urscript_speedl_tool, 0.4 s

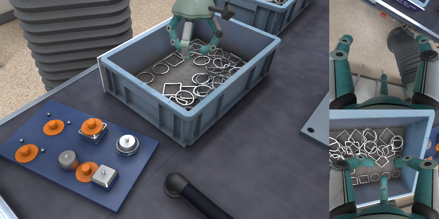R 59 395 553, -3 97 -23, -97 -8 -22, 48, tips 0 -32 133, 27 16 133, -28 16 133. L 97 168 1255, 0 100 0, 22 0 -98, 142, tips 0 82 147, 71 -41 147, -71 -41 147. Base. Camera 546, 0 73 69, 100 0 0

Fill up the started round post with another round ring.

speedl(in_tool([-0.140, -0.176, 0.042, -0.06, 0.17, 0.01]), a=5) # right
rq_move(169) # right
set_thumb([0.000, 0.000, 0.000]) # right
set_index([0.000, 0.000, 0.000]) # right
set_middle([0.000, 0.000, 0.000]) # right
speedl(in_tool([0.000, 0.000, 0.000, 0.00, 0.00, 0.00]), a=5) # left
rq_move(0) # left
set_thumb([0.000, 0.000, 0.000]) # left
set_index([0.000, 0.000, 0.000]) # left
set_middle([0.000, 0.000, 0.000]) # left
set_base([0.000, 0.000, 0.000])
